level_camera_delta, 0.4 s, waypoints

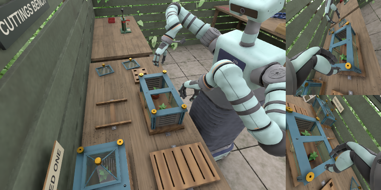R 95 447 733, 0 100 -1, -76 -1 -64, 30, tips 13 18 104, 20 61 106, 6 61 105. L 194 447 450, 0 100 0, 77 0 -64, 17, tips 13 -24 105, 20 -54 105, 5 -54 105. Base. Camera 690, -1 69 72, 100 1 0

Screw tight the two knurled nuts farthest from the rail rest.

R499501496501500500501t500500500i500500500m500500500 L499502496500500500499t500500500 B478544430
